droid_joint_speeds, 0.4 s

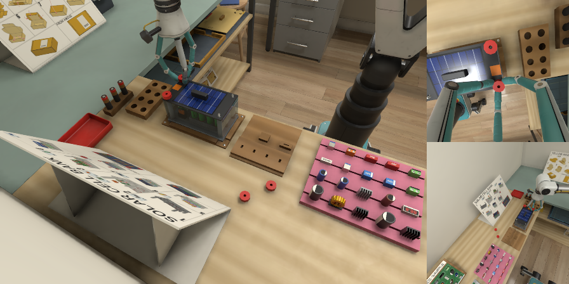R joints 67 100 -54 123 98 -94 158, 385 -529 929, -1 0 -100, -68 -73 0, 18, tips 0 -15 198, 17 6 199, -12 7 198. Torso joints 271. Base. Camera 872 -144 1409, -52 -32 -79, -45 89 -7

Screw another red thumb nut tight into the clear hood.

[0.00, -0.01, 0.01, -0.01, 0.01, -0.02, -0.49, 0.97, -0.003, -0.041, 0.016, 0.074, 0.009, 0.025, -0.042, 0.043, 0.022, 0.000, 0.000, 0.000, 0.000]
